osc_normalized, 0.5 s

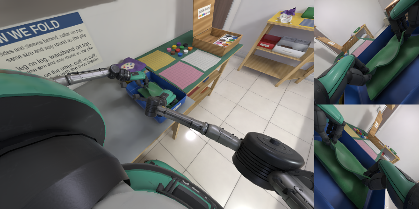R 442 214 45, 28 1 -96, 96 4 28, 0, tips 16 41 125, 23 52 126, 5 49 125, -13 47 122, -27 48 110. L 492 392 44, 22 -16 -96, -80 53 -27, 0, tips 18 -40 124, 21 -53 126, 5 -48 126, -12 -47 122, -28 -49 109. Base. Head 32 49. Camera 110 41 528, 48 35 -80, 52 -85 -5

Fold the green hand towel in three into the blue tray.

[0.047, -0.012, 0.161, -0.001, 0.045, 0.001, 1.00, 0.000, 0.000, 0.000, 0.000, 0.000, 0.000, 0.000, 0.000, 0.000, 0.000, 0.000, 0.000, 0.000, 0.000, 0.000, 0.045, -0.016, 0.159, 0.024, 0.033, 0.000, 1.00, 0.000, 0.000, 0.000, 0.000, 0.000, 0.000, 0.000, 0.000, 0.000, 0.000, 0.000, 0.000, 0.000, 0.000, 0.000, 0.000, 0.000, 0.000, 0.000, 0.000]
